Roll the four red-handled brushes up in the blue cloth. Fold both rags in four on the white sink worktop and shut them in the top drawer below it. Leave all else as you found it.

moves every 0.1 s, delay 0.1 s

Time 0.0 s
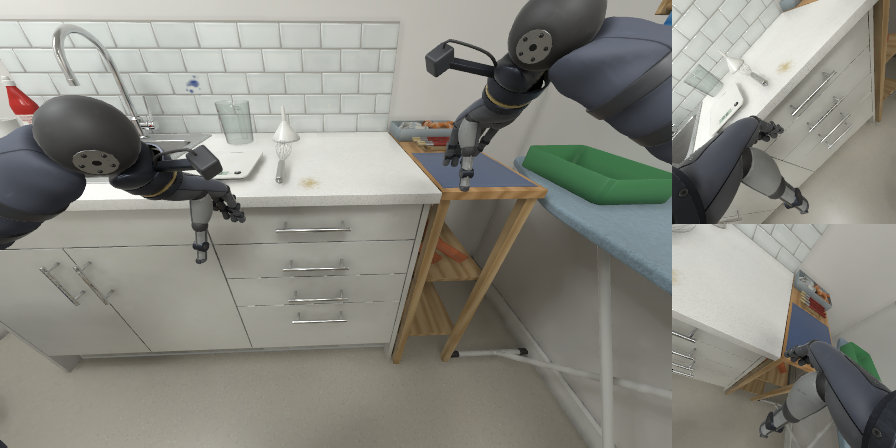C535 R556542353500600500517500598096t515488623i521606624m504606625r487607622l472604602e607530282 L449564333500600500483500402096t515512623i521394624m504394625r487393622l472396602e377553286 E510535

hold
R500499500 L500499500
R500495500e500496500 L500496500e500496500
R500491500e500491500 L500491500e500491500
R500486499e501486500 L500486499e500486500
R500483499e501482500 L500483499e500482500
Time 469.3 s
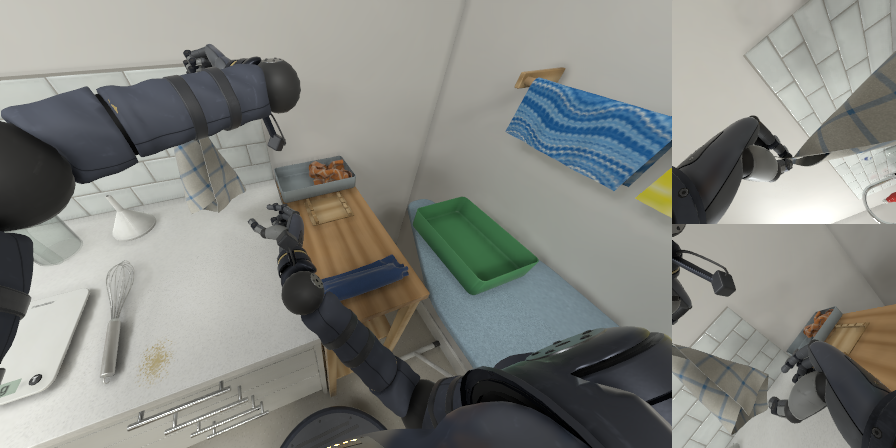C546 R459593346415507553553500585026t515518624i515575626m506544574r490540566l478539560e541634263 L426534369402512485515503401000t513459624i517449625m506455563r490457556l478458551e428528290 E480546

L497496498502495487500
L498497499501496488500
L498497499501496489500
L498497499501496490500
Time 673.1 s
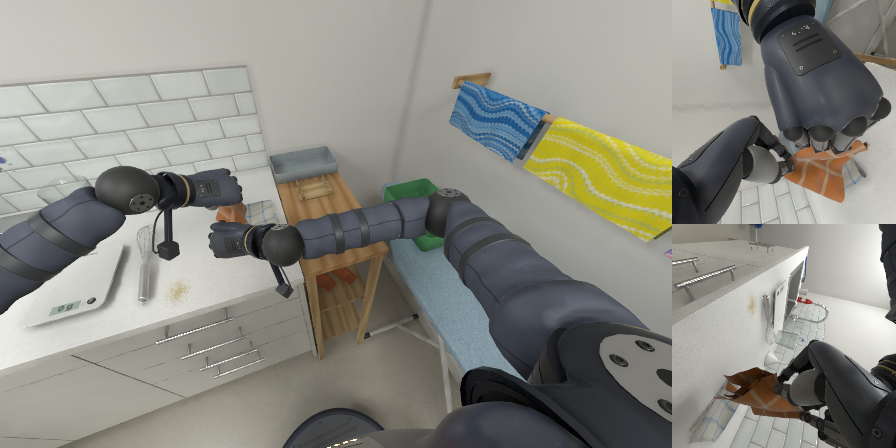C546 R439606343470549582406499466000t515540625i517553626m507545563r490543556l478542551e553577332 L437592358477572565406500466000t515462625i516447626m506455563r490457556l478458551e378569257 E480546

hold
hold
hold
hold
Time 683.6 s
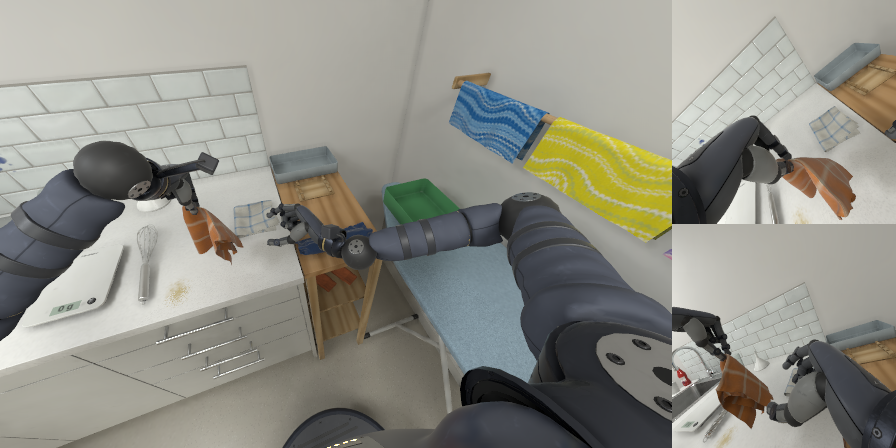C546 R462603346406535499486464592036t515511624i515582625m507543574r490540566l479539559e586574325 L422585346494599516533517407000t513463625i516448626m506455563r490457556l478458551e383576262 E480546

R498498487511507495500
R498498487511507495500
R497498487512507495500
R496498488512507495500e482504506
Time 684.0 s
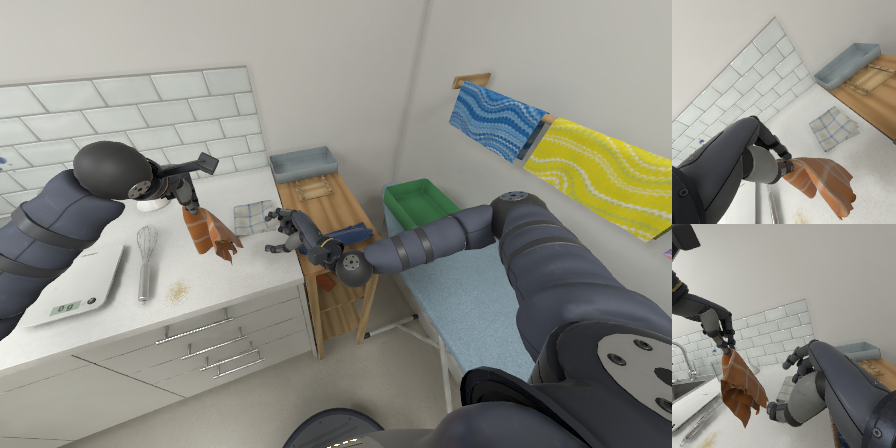C546 R461602341410540515492451587036t515511624i515582625m507543574r490540566l479539559e582575326 L422585346494599516533517407000t513463625i516448626m506455563r490457556l478458551e383576262 E480546

R493498488512507494500
R491498489512507494500
R490498489512507495500
R490498489512507495500
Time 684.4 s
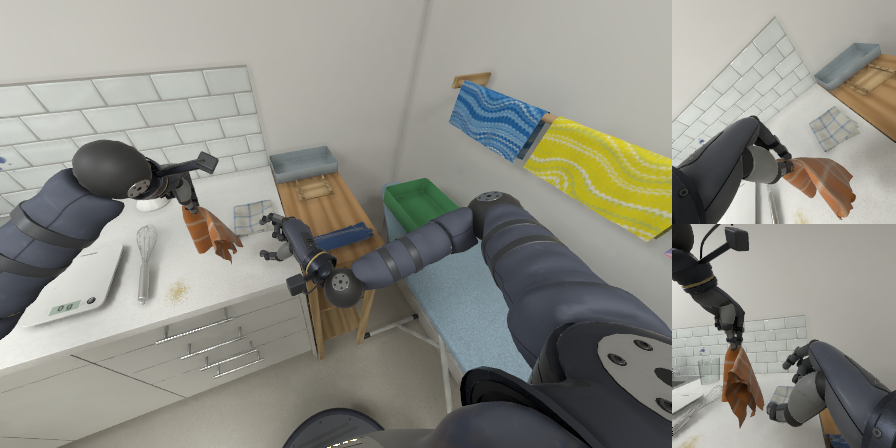C546 R459601336416544532496436577036t515511624i515582625m507543574r490540566l479539559e573577329 L422585346494599516533517407000t513463625i516448626m506455563r490457556l478458551e383576262 E480546

R490498489512507495500
R490498490512507495500
R490499491511507495500
R490499491511507495500
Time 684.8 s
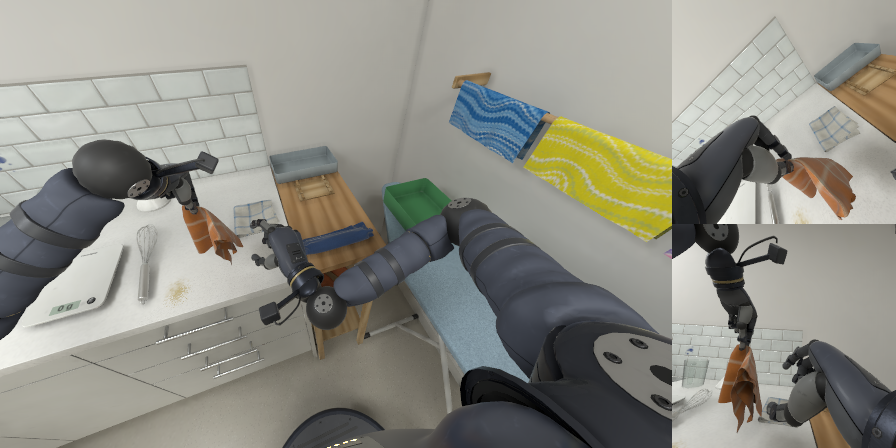C546 R455600333423542548498424564036t515511624i515582625m507543574r490540566l479539559e562582330 L422585346494599516533517407000t513463625i516448626m506455563r490457556l478458551e383576262 E480546

R491499490511507495500
R491499491511506495500e474503499
R491499491510506495500e476504498
R491499492510506496500e481511494
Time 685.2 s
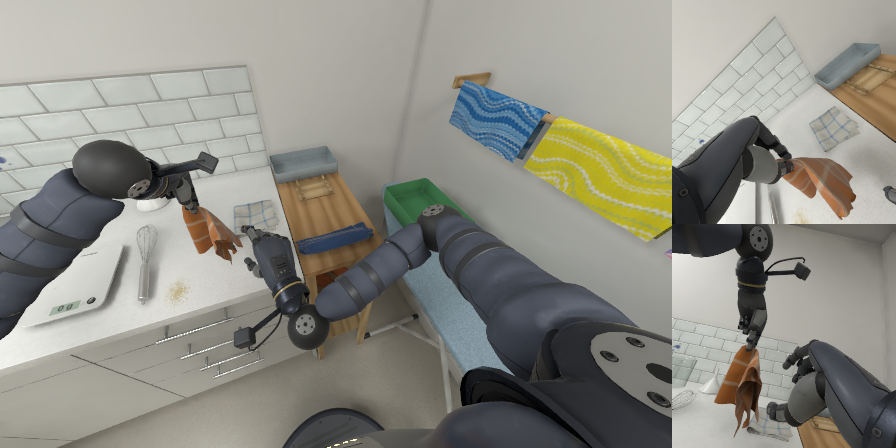C546 R452600329432539562498414551036t515511624i515582625m507543574r490540566l479539559e551585329 L422585346494599516533517407000t513463625i516448626m506455563r490457556l478458551e383576262 E480546

R492499493509506496500e486517491
R492499494508505496500e490518490
R492500495508505496500e491519489
R491500497508505496500e491517489
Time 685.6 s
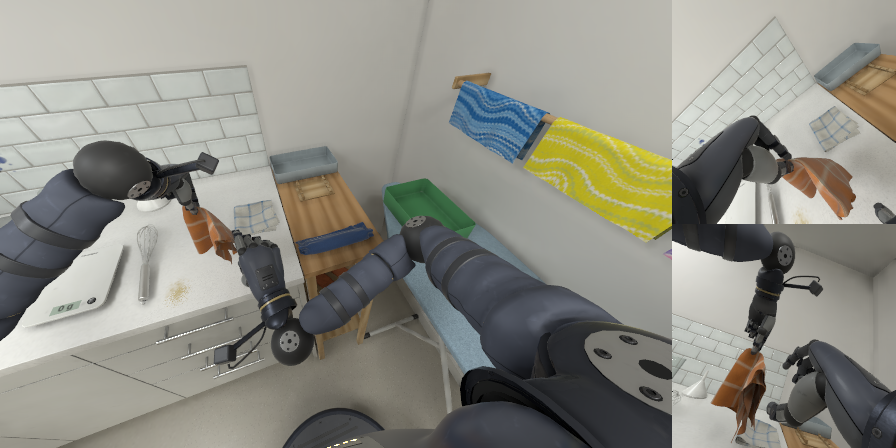C546 R448599326441533574496408538036t515511624i515582625m507543574r490540566l479539559e543593324 L422585346494599516533517407000t513463625i516448626m506455563r490457556l478458551e383576262 E480546

R491500498508505497500e491514491
R490500498508504497500e490511492
R491500498507504497500e490509493
R491499499507504497500e490507493
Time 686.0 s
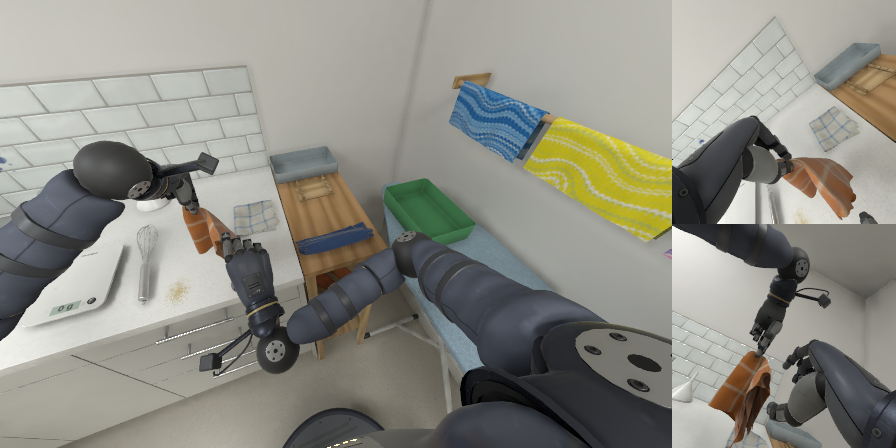C546 R444599326448528581493404528036t515511624i515582625m507543574r490540566l479539559e540597321 L422585346494599516533517407000t513463625i516448626m506455563r490457556l478458551e383576262 E480546

R492500499507504497500e491507493
R492500498506503497500e492507493
R495500499504502498500 L500500500
hold
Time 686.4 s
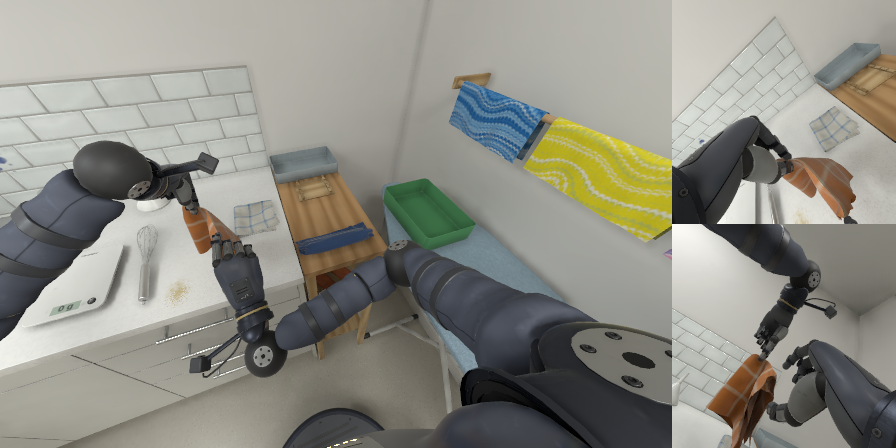C546 R441599325454522586490402519036t515511624i515582625m507543574r490540566l479539559e536601318 L422585346494599516533517407000t513463625i516448626m506455563r490457556l478458551e383576262 E480546

hold
hold
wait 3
R499500503
R497499506e502505497
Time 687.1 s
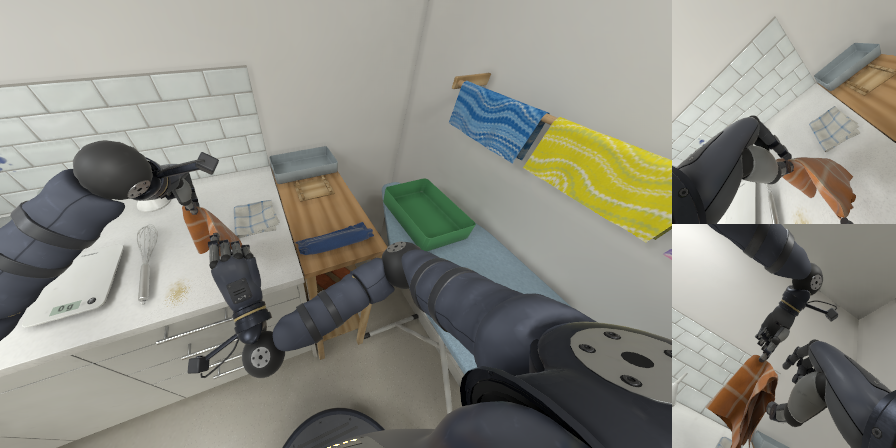C546 R441599325454521586490402518036t515511624i515582625m507543574r490540566l479539559e535601318 L422585346494599516533517407000t513463625i516448626m506455563r490457556l478458551e383576262 E480546

R496499508e503507496
R495499509499500500500e502505497
R494499510
R494498511
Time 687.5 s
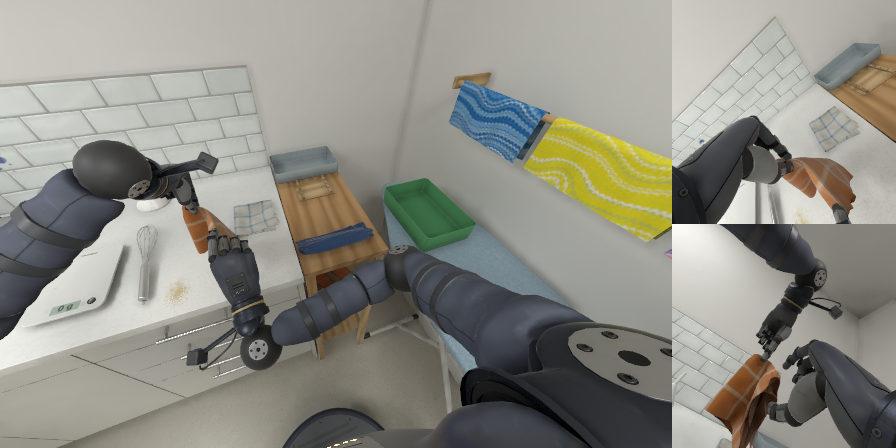C546 R439598329454521586490402518036t515511624i515582625m507543574r490540566l479539559e536602317 L422585346494599516533517407000t513463625i516448626m506455563r490457556l478458551e383576262 E480546

R494498511
R494498512
R494498511
R495498510
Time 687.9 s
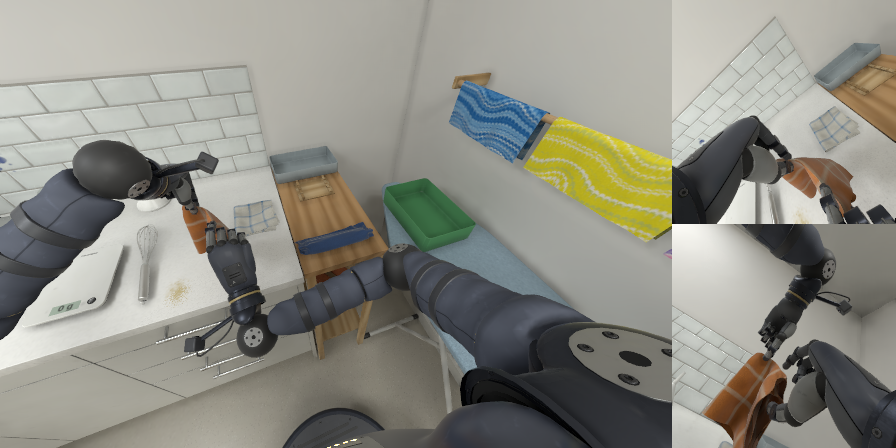C546 R436598334454521586490402519036t515511624i515582625m507543574r490540566l479539559e535602318 L422585346494599516533517407000t513463625i516448626m506455563r490457556l478458551e383576262 E480546

R496499508
R496499507
hold
hold
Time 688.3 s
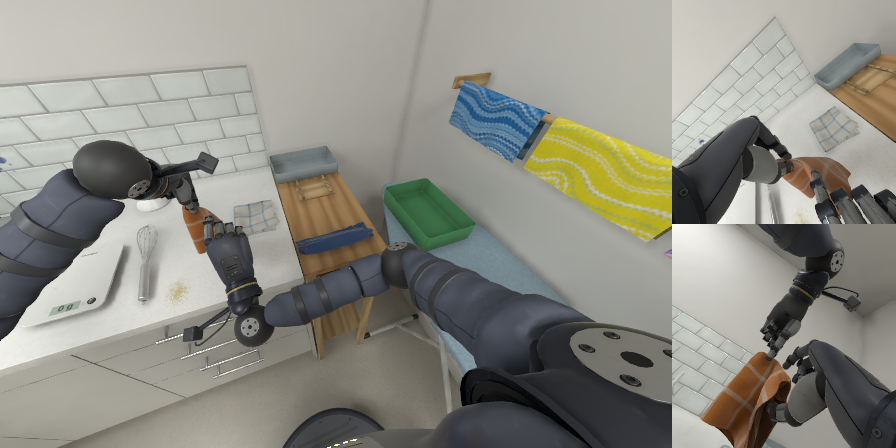C546 R434597337454521586490402519036t515511624i515582625m507543574r490540566l479539559e534601318 L422585346494599516533517407000t513463625i516448626m506455563r490457556l478458551e383576262 E480546

hold
hold
hold
hold
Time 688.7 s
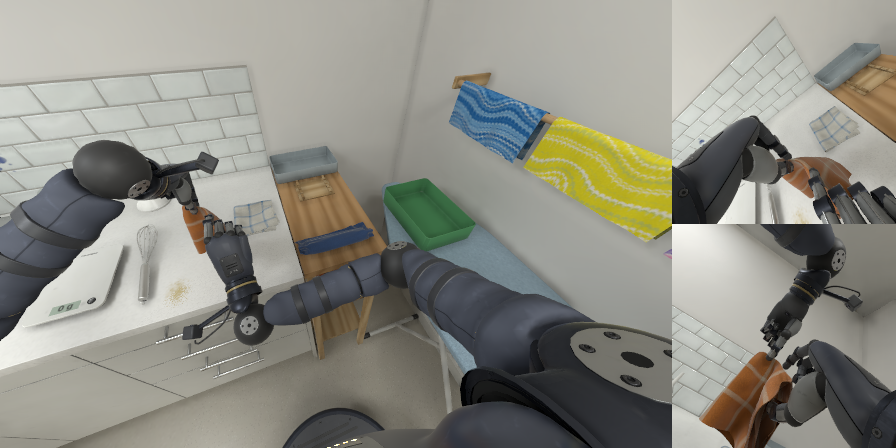C546 R434597338454521586490402519036t515511624i515582625m507543574r490540566l479539559e534601318 L422585346494599516533517407000t513463625i516448626m506455563r490457556l478458551e383576262 E480546

hold
hold
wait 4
R500498500t500504500i500497500
R500497500t500506500i500495500
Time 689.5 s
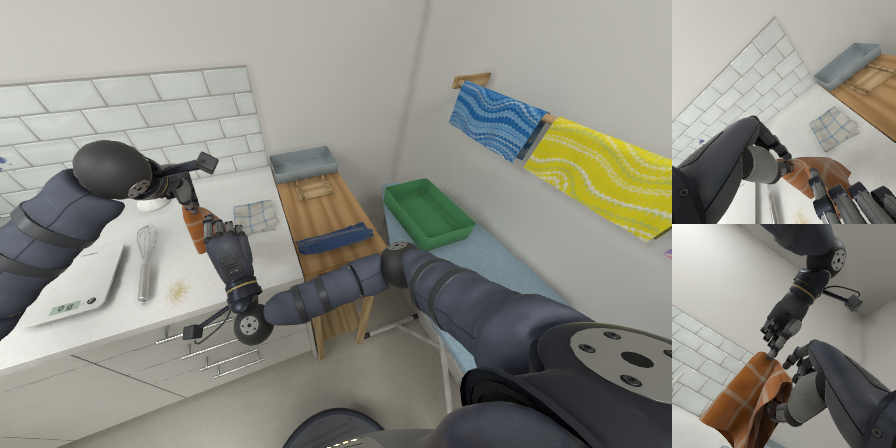C546 R434597338454521586490402519036t515511624i515582625m507543574r490540566l479539559e534601318 L422585346494599516533517407000t513463625i516448626m506455563r490457556l478458551e383576262 E480546

R500496500i500495500
R500496500t500504500i500495500
R500496500t500503500i500495500
R500497500501500501500t500503500i500496500
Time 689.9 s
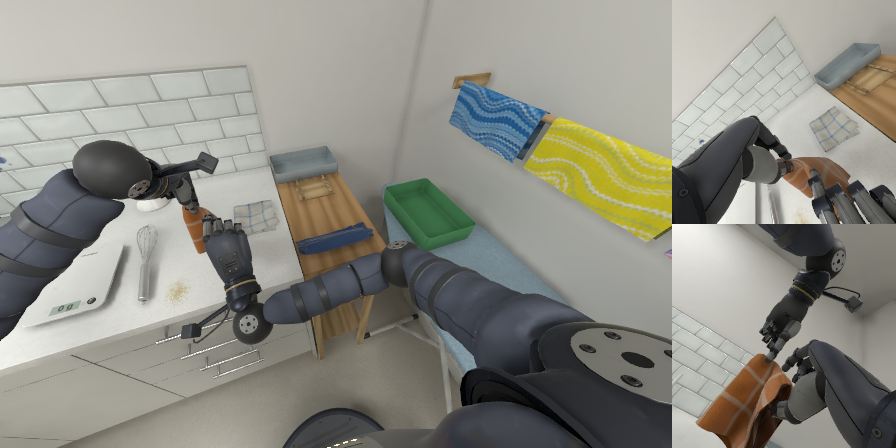C546 R434596338454521586490402519028t515517624i515577625m507543574r490540566l479539559e534600318 L422585346494599516533517407000t513463625i516448626m506455563r490457556l478458551e383576262 E480546

R500497500t500503500i500496500
R500497500t500504500i500496500
R500496500i500496500
R501497500t500503500i500496500e499496503
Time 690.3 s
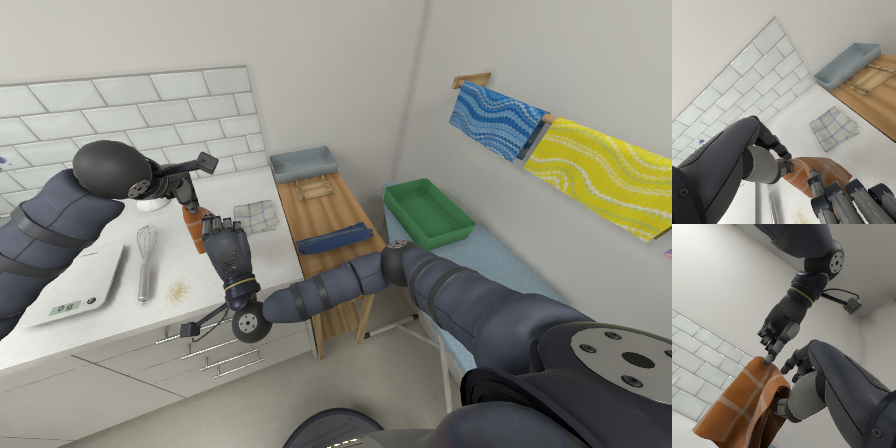C546 R434594338454520587491402518022t515521624i516571625m507543574r490540566l479539559e534600318 L422585346494599516533517407000t513463625i516448626m506455563r490457556l478458551e383576262 E480546

R501498499t500503500i500496500
R501499498t500503500i500496500
R502500497t500503500i500496500
R502500497t500504500i500496500
